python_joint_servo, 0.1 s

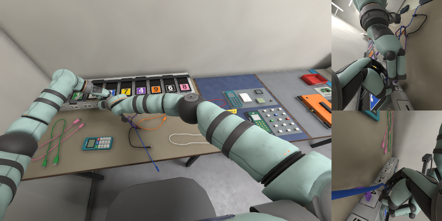R joints 85 0 -85 51 36 -29 10, 584 220 825, 72 3 -70, 1 100 5, 1, tips 15 29 90, 15 48 91, 6 36 62. L joints 57 40 -29 58 120 -92 -56, 603 217 823, 14 -9 -99, 2 100 -9, 3, tips 16 -28 91, 16 -48 91, 5 -38 53. Torso joints 217. Base. Head -9 46. Camera 153 -10 1329, 57 -10 -82, -15 -99 2
right.servo_j([1.481, -0.006, -1.485, 0.893, 0.635, -0.508, 0.182])
right.gripper.move(0.001)
right.move_thumb(0.015, 0.029, 0.090)
right.move_index(0.015, 0.048, 0.091)
right.move_middle(0.006, 0.036, 0.062)
left.servo_j([0.988, 0.691, -0.505, 1.006, 2.087, -1.600, -0.982])
left.gripper.move(0.003)
left.move_thumb(0.016, -0.028, 0.091)
left.move_index(0.016, -0.048, 0.091)
left.move_middle(0.005, -0.038, 0.053)
torso.move(0.217)
base.move(0.000, 0.000, 0.000)
head.move(-0.149, 0.798)

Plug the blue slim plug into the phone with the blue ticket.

right.servo_j([1.484, -0.009, -1.488, 0.882, 0.643, -0.500, 0.175])
right.gripper.move(0.000)
right.move_thumb(0.015, 0.032, 0.088)
right.move_index(0.016, 0.044, 0.089)
left.servo_j([0.992, 0.687, -0.505, 0.994, 2.088, -1.602, -0.986])
left.gripper.move(0.000)
left.move_thumb(0.016, -0.041, 0.084)
left.move_index(0.018, -0.034, 0.082)
